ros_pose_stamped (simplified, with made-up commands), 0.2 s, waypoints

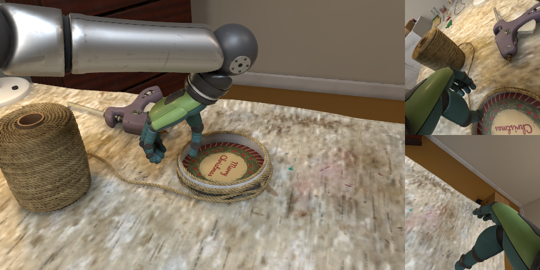R 625 -219 204, 0 0 -100, 100 0 0, 96, tips 15 -12 123, 21 106 124, 4 106 125, -13 107 122, -28 104 102. L 582 138 58, 1 -1 -100, 28 -96 1, 43, tips 15 -18 125, 21 -76 125, 4 -75 125, -13 -76 122, -28 -78 109. Camera 117 -152 454, 74 38 -56, 42 -90 -5
right_pose: {position: {x: 0.6247, y: -0.2191, z: 0.2037}, orientation: {x: -0.707, y: -0.707, z: 0.000, w: 0.000}}
right_gripper: {position: 0.0960}
right_thumb: {thumb_x: 0.0149, thumb_y: -0.0120, thumb_z: 0.1231}
right_index: {index_x: 0.0211, index_y: 0.1056, index_z: 0.1242}
right_middle: {middle_x: 0.0039, middle_y: 0.1063, middle_z: 0.1253}
right_ring: {ring_x: -0.0126, ring_y: 0.1067, ring_z: 0.1216}
right_little: {little_x: -0.0281, little_y: 0.1043, little_z: 0.1022}
left_pose: {position: {x: 0.5820, y: 0.1380, z: 0.0582}, orientation: {x: 0.990, y: 0.140, z: 0.002, w: 0.005}}
left_gripper: {position: 0.0429}
left_thumb: {thumb_x: 0.0150, thumb_y: -0.0179, thumb_z: 0.1246}
left_index: {index_x: 0.0208, index_y: -0.0761, index_z: 0.1250}
left_middle: {middle_x: 0.0037, middle_y: -0.0755, middle_z: 0.1253}
left_ring: {ring_x: -0.0129, ring_y: -0.0760, ring_z: 0.1220}
left_little: {little_x: -0.0280, little_y: -0.0779, little_z: 0.1094}

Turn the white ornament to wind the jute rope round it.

right_pose: {position: {x: 0.6246, y: -0.2190, z: 0.2038}, orientation: {x: -0.707, y: -0.707, z: 0.000, w: 0.000}}
left_pose: {position: {x: 0.5639, y: 0.1296, z: 0.1282}, orientation: {x: 0.983, y: -0.186, z: 0.004, w: 0.001}}
left_gripper: {position: 0.0419}
left_thumb: {thumb_x: 0.0151, thumb_y: -0.0176, thumb_z: 0.1246}
left_index: {index_x: 0.0208, index_y: -0.0759, index_z: 0.1259}
left_middle: {middle_x: 0.0037, middle_y: -0.0750, middle_z: 0.1252}
left_ring: {ring_x: -0.0129, ring_y: -0.0761, ring_z: 0.1220}
left_little: {little_x: -0.0280, little_y: -0.0781, little_z: 0.1094}
